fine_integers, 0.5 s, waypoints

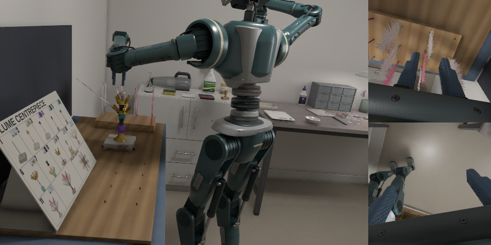R 314 -475 502, 0 0 -100, 0 -100 0, 110. L 517 281 246, 0 0 -100, 64 77 0, 32. Base. Camera -784 1070 548, 69 -66 -30, -66 -74 11
31365,-47493,50219,-31415,23,-12,11000,51726,28143,24633,-10589,-29545,-5,3206,0,0,0

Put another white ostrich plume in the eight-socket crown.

31345,-47472,50233,-31411,26,-20,11000,51820,28164,16338,-10667,-29530,-39,3206,-2,5,0
